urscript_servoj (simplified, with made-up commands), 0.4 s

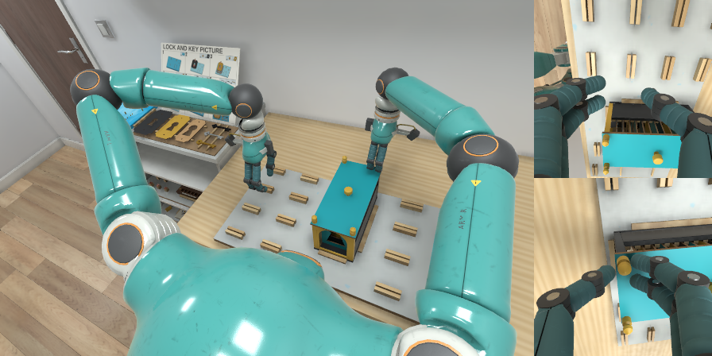R joints 114 30 -90 51 112 -88 -136, 589 -40 164, -9 4 -99, -100 0 9, 15, tips 0 -17 146, 12 16 146, -12 14 146. L joints 137 78 -108 125 -66 74 66, 380 197 223, 0 0 -100, 100 1 0, 36, tips 0 28 145, 12 -26 146, -12 -26 147. Torso joints 450. Base. Camera -70 -161 798, 56 43 -71, 47 -87 -16
right: servoj([1.9887, 0.5168, -1.5649, 0.8913, 1.9579, -1.5319, -2.3803])
right: rq_move(225)
right: set_thumb([0.000, -0.017, 0.146])
right: set_index([0.012, 0.016, 0.146])
right: set_middle([-0.012, 0.014, 0.146])
left: servoj([2.3845, 1.3624, -1.8822, 2.1873, -1.1506, 1.2909, 1.1555])
left: rq_move(181)
left: set_thumb([0.000, 0.028, 0.145])
left: set_index([0.012, -0.026, 0.146])
left: set_middle([-0.012, -0.026, 0.147])
set_torso([0.450])
set_base([0.000, 0.000, 0.0000])

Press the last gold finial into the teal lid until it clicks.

right: servoj([2.0585, 0.6451, -1.6157, 1.2173, 1.8428, -1.3673, -2.1758])
right: rq_move(223)
right: set_thumb([0.000, -0.016, 0.145])
right: set_index([0.012, 0.015, 0.146])
right: set_middle([-0.012, 0.016, 0.146])
left: servoj([2.3911, 1.3662, -1.8795, 2.1893, -1.1483, 1.2953, 1.1567])
set_torso([0.448])
set_base([0.000, 0.000, 0.0001])
